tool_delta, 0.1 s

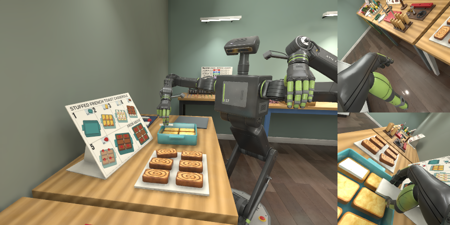R -13 292 990, -2 96 -26, -12 -26 -96, 35, tips 15 22 124, 24 71 126, 6 72 125, -9 40 65, -22 39 58. L 427 108 622, -1 100 -1, 45 1 89, 96, tips 15 12 123, 21 -106 124, 4 -106 125, -13 -107 122, -28 -104 102. Base. Camera 1247, 0 23 97, 100 0 0

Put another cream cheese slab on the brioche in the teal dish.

R518537510498499501498t500501499i500499500m500499500r500500500l500500500 L500499500500500500500 B500500500
